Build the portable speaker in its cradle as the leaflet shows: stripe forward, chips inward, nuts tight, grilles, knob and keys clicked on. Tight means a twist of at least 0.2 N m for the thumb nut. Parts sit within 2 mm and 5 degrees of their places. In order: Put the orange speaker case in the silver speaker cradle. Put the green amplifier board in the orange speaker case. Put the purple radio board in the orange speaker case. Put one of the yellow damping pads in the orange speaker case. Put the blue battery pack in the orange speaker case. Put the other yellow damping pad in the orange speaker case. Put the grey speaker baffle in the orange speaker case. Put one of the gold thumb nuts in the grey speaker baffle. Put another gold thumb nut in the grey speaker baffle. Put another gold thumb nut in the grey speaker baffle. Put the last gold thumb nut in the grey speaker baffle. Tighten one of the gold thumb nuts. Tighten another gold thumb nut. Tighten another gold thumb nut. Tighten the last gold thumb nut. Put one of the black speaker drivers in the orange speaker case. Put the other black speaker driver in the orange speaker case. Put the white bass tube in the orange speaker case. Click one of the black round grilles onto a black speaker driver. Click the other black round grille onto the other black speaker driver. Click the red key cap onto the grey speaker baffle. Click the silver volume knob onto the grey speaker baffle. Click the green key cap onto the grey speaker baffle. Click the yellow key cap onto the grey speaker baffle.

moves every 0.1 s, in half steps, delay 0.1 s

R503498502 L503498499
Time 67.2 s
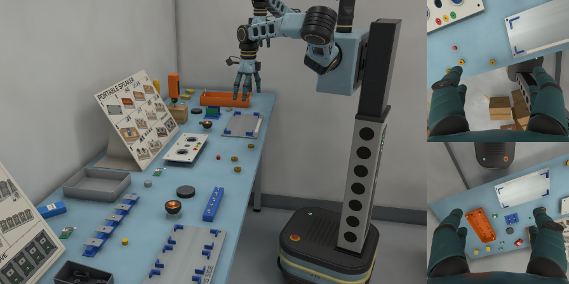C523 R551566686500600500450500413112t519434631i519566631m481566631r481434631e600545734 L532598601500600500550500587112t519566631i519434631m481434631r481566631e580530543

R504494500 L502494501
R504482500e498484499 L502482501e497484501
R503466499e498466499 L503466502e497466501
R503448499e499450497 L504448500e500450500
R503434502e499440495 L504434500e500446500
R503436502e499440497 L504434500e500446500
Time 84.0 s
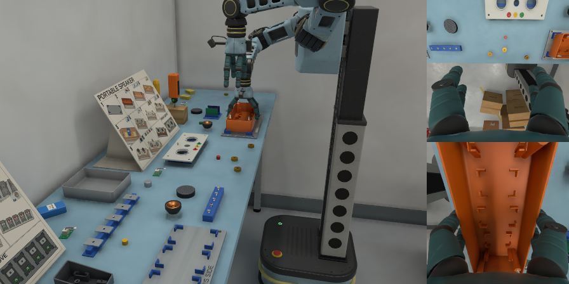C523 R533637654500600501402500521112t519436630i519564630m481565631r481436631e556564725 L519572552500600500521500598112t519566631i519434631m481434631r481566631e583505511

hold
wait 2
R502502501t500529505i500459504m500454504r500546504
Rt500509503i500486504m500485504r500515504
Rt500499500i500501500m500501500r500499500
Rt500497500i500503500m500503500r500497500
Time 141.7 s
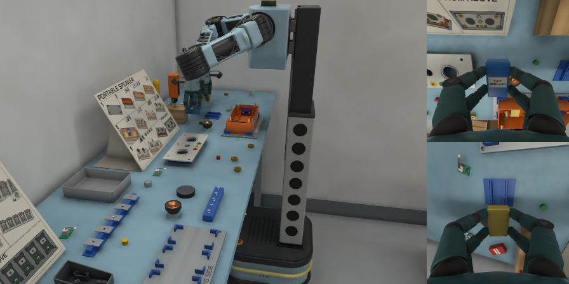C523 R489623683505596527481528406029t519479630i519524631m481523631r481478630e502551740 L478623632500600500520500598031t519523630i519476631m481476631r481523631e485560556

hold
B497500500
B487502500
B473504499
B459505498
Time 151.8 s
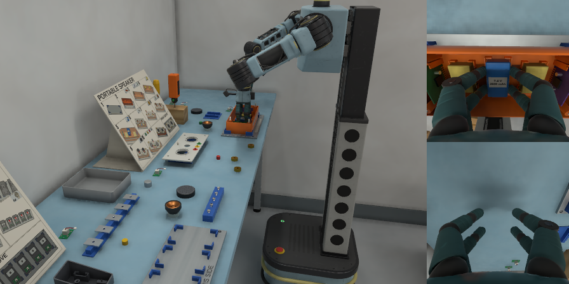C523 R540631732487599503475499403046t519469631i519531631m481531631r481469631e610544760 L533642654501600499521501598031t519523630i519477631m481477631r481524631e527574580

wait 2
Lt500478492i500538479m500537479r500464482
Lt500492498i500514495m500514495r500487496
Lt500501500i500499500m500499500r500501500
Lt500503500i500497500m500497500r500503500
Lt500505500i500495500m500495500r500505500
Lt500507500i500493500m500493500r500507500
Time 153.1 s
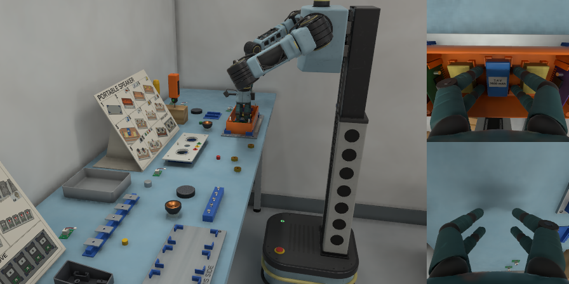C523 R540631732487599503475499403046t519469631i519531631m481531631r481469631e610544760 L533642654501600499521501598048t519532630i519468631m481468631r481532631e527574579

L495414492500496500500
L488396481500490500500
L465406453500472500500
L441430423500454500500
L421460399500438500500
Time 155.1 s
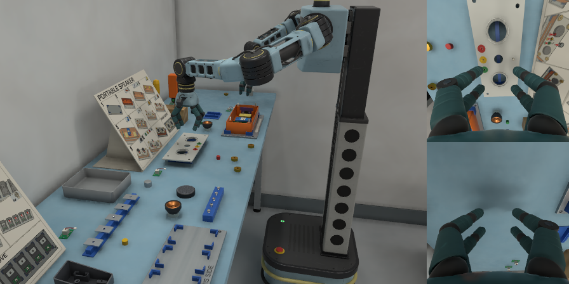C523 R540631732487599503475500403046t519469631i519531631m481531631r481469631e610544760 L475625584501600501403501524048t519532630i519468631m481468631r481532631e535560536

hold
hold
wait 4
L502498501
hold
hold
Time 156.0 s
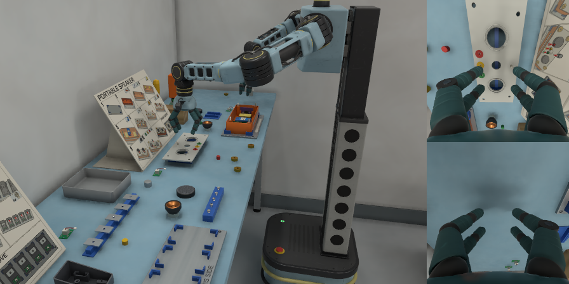C523 R540631732487599503475500403046t519469631i519531631m481531631r481469631e610544760 L474627582500600500402500521048t519532630i519468631m481468631r481532631e535560536

hold
Lt500503501i500496501m500496501r500503501
Lt500520501i500480501m500480501r500520501
Lt500541496i500457495m500457495r500542495
Lt500550487i500447485m500447485r500553485
Lt500541482i500454480m500454480r500546480
Lt500525484
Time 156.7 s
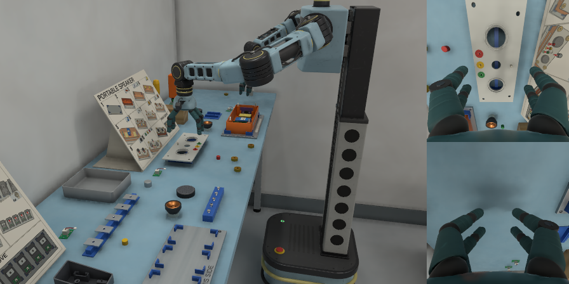C523 R540631732487599503475500403046t519469631i519531631m481531631r481469631e610544760 L474627582500600500402500521112t519569628i519434629m481434629r481566629e535560536

Lt500512491
Li500495496
hold
Lr500504497
Lt500487509i500513509m500513509r500487509
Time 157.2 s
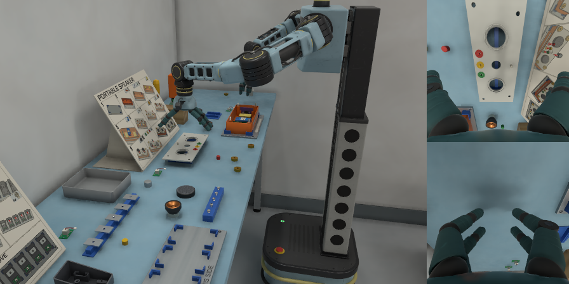C523 R540631732487599503475500403046t519469631i519531631m481531631r481469631e610544760 L474627582500600500402500521112t519594613i519406613m481408615r481591616e535560536

Li500513509r500487509
Lt500487508i500513508m500513508r500488507
Lt500489507i500511507m500510506r500492505
Lt500491506i500510506m500508505r500493504
Lt500497501i500505502m500511505r500488506
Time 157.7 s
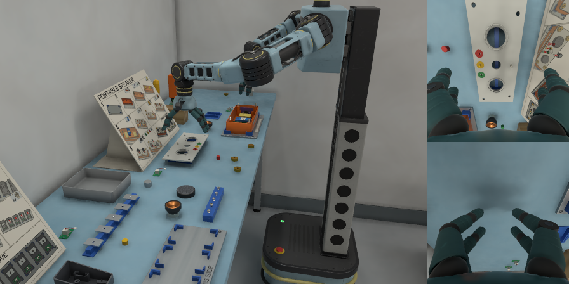C523 R540631732487599503475500403046t519469631i519531631m481531631r481469631e610544760 L474627582500600500402500521112t519578624i519421624m481423624r481579624e535560536

Lt500486505i500520507m500526509r500473510
Lt500498501i500502501m500501500r500498501
L504514498t500500501m500495498
L506538494
L508558491
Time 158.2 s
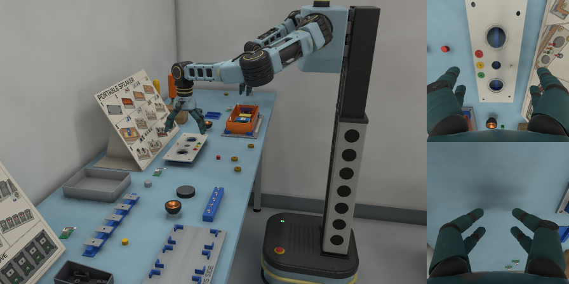C523 R540631732487599503475500403046t519469631i519531631m481531631r481469631e610544760 L474628582500600500402500521112t519572627i519429628m481431629r481569629e535560536

L506568490
L507566492
L503560495
L503546499
L503528499
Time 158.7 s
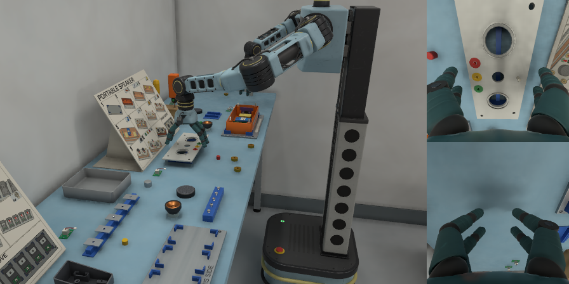C523 R540631732487599503475500403046t519469631i519531631m481531631r481469631e610544760 L475641581501600500402501521112t519573627i519427627m481427627r481572627e535565538

hold
hold
hold
hold
Lt500495503i500503502m500504502r500496502
hold
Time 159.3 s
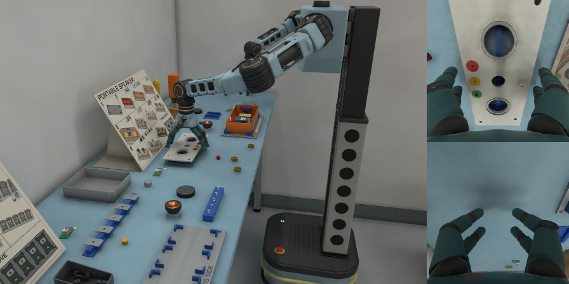C523 R540631732487599503475500403046t519469631i519531631m481531631r481469631e610544760 L475643581500600500402500521112t519573627i519427627m481427627r481572627e535566539

Lt500495503i500503502m500504502r500496502
Lt500494502i500504502m500503502r500497502
Lt500494501i500504502m500503502r500497502
Li500504502m500498499r500502499
Lt500495500
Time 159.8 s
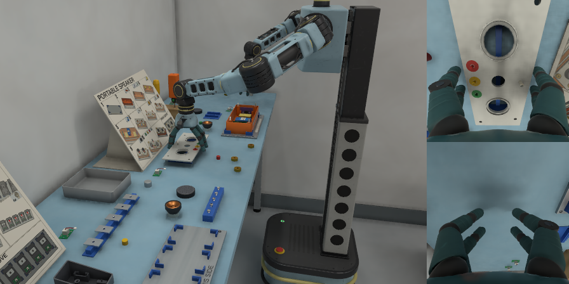C523 R540631732487599503475500403046t519469631i519531631m481531631r481469631e610544760 L475643581500600500402500521112t519564631i519432630m481432630r481568630e535566539

Lt500501500i500506501
Li500506500
Li500503500
Lt500484503i500520505m500520506r500480506
Lt500468503i500542504m500543507r500457507
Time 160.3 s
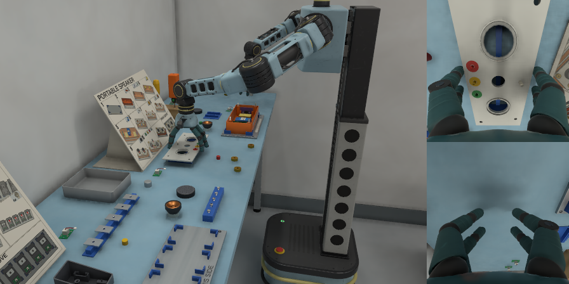C523 R540631732487599503475500403046t519469631i519531631m481531631r481469631e610544760 L475643581500600500402500521110t519564631i519438631m481430628r481570629e535566539

Lt500456500i500561496m500560501r500440501
Li500563495
Lm500554498
Li500562495r500449498
L501498498
L503480499
L503458502
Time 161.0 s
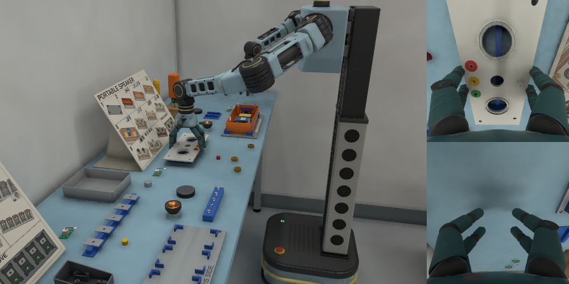C523 R540631732487599503475500403046t519469631i519531631m481531631r481469631e610544760 L475643581500600500402500521103t519558632i519439632m481439632r481559632e535566539

L508426514
L515402530
L525394555i500561496m500555498r500450498
L536404576
L547432601
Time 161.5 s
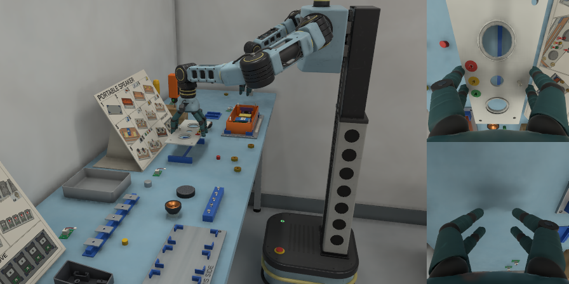C523 R540631731487599503475500403046t519469631i519531631m481531631r481469631e610544760 L477627586499600500402499521103t519558632i519439632m481439632r481559632e535562536

L554462616
L557482626
L561492628
L561496628
L563498629
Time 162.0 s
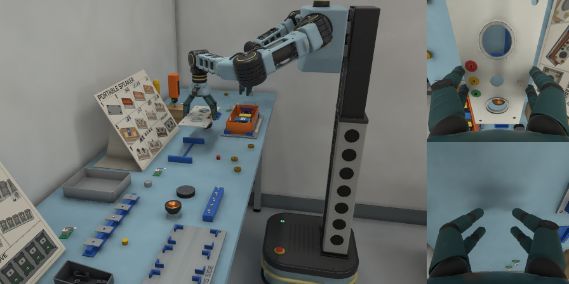C523 R540631732487599503475500403046t519469631i519531631m481531631r481469631e610544760 L488621610500600500402500521103t519558632i519439632m481439632r481559632e530563544

L561498628
L561498628
L561498628
L558500624i500562495
L550516603
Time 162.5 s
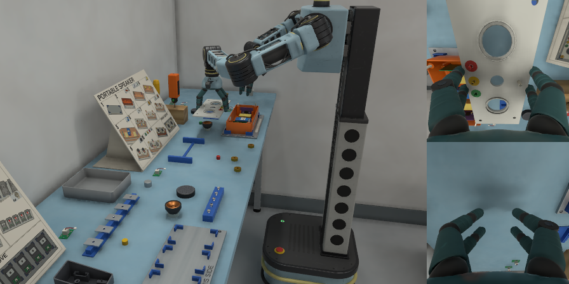C523 R540631732487599503475500403046t519469631i519531631m481531631r481469631e610544760 L500621636500600499402500520103t519558632i519439632m481439632r481559632e525567562

L538530577
L523528544
hold
hold
L503500499
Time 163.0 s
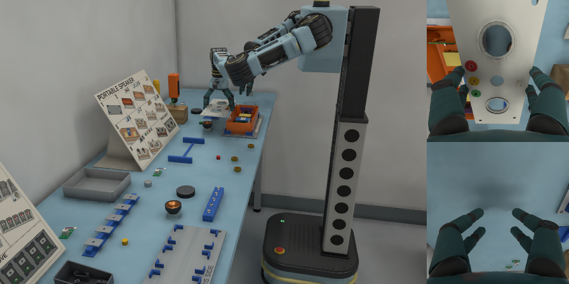C523 R540631732487599503475500403046t519469631i519531631m481531631r481469631e610544760 L505626649500600500402500521103t519558632i519439632m481439632r481559632e525570575

hold
Lr500451499
hold
hold
L502498497
hold
L502498497
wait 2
L525498501
L548498506
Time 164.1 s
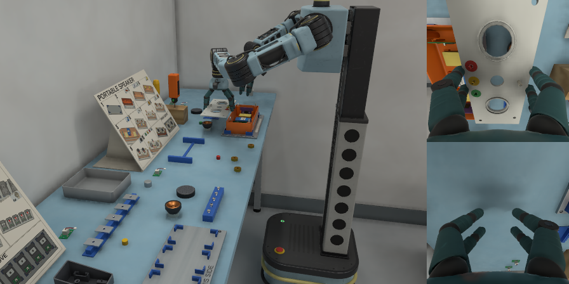C523 R540631732487599503475499403046t519469631i519531631m481531631r481469631e610544760 L505626649500600500402500521103t519558632i519439632m481439632r481559633e525570575

L575498510
L592498513503500499500
L602498517
L604500518
L591508515501502498500
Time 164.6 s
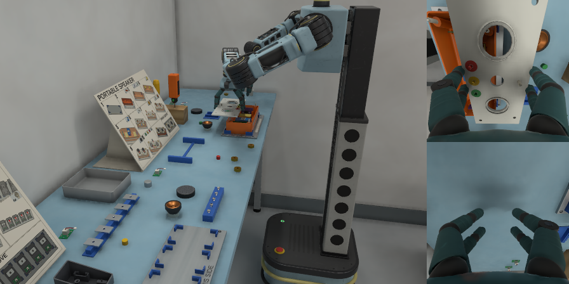C523 R540631732487599503475499403046t519469631i519531631m481531631r481469631e610544760 L519626651500600501402499520103t519558632i519439632m481439632r481559633e526572575

L573516511r500452499
L545514506
L525510501
L510512499501500498500
L504518498
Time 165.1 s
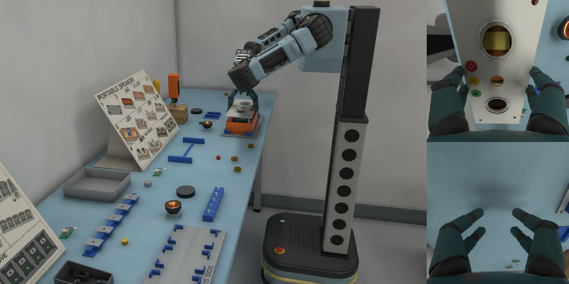C523 R540631732487599503475499403046t519469631i519531631m481531631r481469631e610544760 L532628654500600501402500521103t519558632i519439632m481439632r481559632e528576577

L501516498
hold
L502504497i500564495r500453499
hold
hold
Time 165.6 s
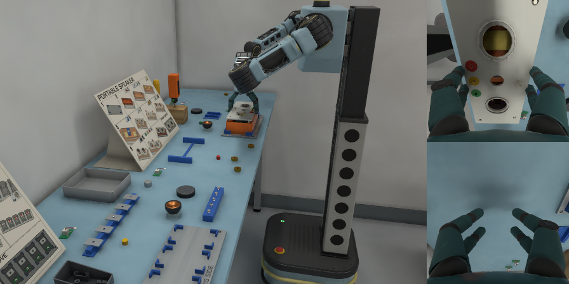C523 R540631732487599503475499403046t519469631i519531631m481531631r481469631e610544760 L533631654501600501402501521103t519558632i519439632m481439632r481559632e529577577

Lt500460499i500562495
L501502498
L501506498
L501512498
L501514498
L502514497
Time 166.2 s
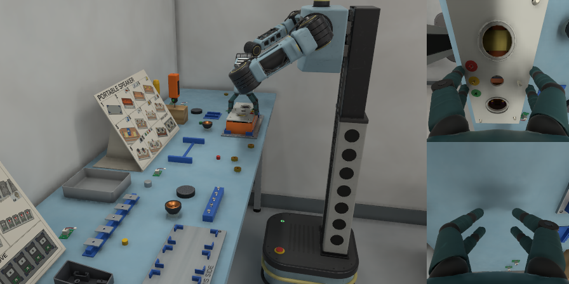C523 R540631732487599503475499403046t519469631i519531631m481531631r481469631e610544760 L533632654501600501402501521103t519558631i519439632m481439632r481559632e529577577

hold
hold
Li500564494
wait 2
R492498521t500505500i500495500m500495500r500505500 Lt500479503i500533504m500528504r500476503
R483498548 L502502497t500499500i500499500m500499500r500499500
R469498582 Lt500502500i500498500m500498500r500502500
